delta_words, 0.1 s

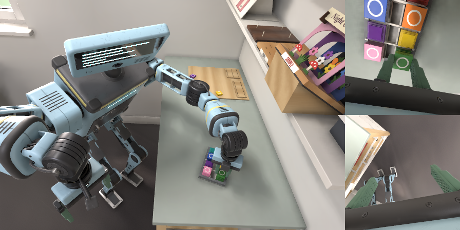R -197 585 259, 0 100 0, -63 0 -78, 110. L 252 793 481, 1 100 0, 93 -1 -36, 33. Base. Camera 856, 4 70 72, 100 -5 0

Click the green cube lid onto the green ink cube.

R right 0 L down 5 tipaway 0 close 10 B500500500
